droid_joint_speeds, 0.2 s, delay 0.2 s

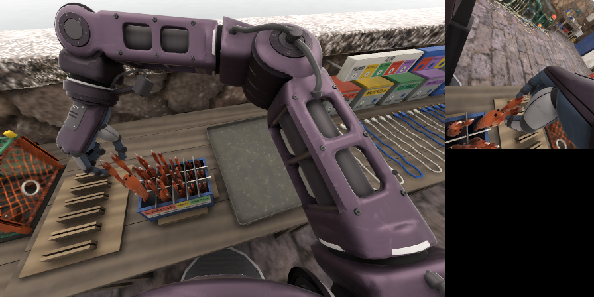R joints 113 -9 -88 77 146 -78 -66, 297 210 282, 0 0 -100, -87 49 0, 17, tips 13 18 105, 12 59 105, 6 37 54, -8 35 48, -18 35 44. Torso joints 637. Base. Head -1 50. Camera 128 -2 522, 64 -2 -77, -3 -100 0

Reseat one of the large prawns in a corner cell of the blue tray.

[0.00, 0.00, 0.00, 0.00, 0.00, 0.00, 0.00, 0.98, 0.000, 0.000, 0.000, 0.000, 0.000, 0.000, 0.000, 0.000, 0.000, 0.000, 0.000, 0.000, 0.000, 0.000, 0.000, 0.000, 0.000, 0.000, 0.00, 0.00, 0.00]
